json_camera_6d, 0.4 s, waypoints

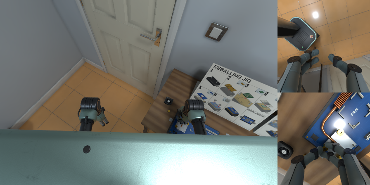R 265 166 835, 0 42 91, 21 89 -41, 0, tips 0 -10 145, 12 11 146, -12 -4 141. L -224 165 798, -3 46 89, -62 -70 35, 24, tips 0 21 145, 12 -20 147, -12 -20 146. Base. Camera 872, 0 -43 -90
{"right": {"position": [0.265, 0.166, 0.835], "rotation": [0.979, -0.186, 0.089, 0.206, 0.887, -0.413], "gripper": 0.000, "thumb": [0.000, -0.010, 0.145], "index": [0.012, 0.011, 0.146], "middle": [-0.012, -0.004, 0.141]}, "left": {"position": [-0.224, 0.165, 0.798], "rotation": [-0.782, 0.542, -0.308, -0.623, -0.700, 0.348], "gripper": 0.024, "thumb": [0.000, 0.021, 0.145], "index": [0.012, -0.020, 0.147], "middle": [-0.012, -0.020, 0.146]}, "base": [0.000, 0.000, 0.000]}

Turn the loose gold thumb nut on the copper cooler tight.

{"right": {"position": [0.264, 0.168, 0.828], "rotation": [0.969, -0.222, 0.110, 0.248, 0.874, -0.419], "gripper": 0.002, "thumb": [0.000, -0.014, 0.145], "index": [0.012, 0.014, 0.146], "middle": [-0.012, 0.000, 0.141]}, "left": {"position": [-0.225, 0.165, 0.797], "rotation": [-0.786, 0.541, -0.299, -0.618, -0.702, 0.354], "gripper": 0.023, "thumb": [0.000, 0.021, 0.145], "index": [0.012, -0.020, 0.147], "middle": [-0.012, -0.020, 0.147]}, "base": [0.000, 0.000, 0.000]}
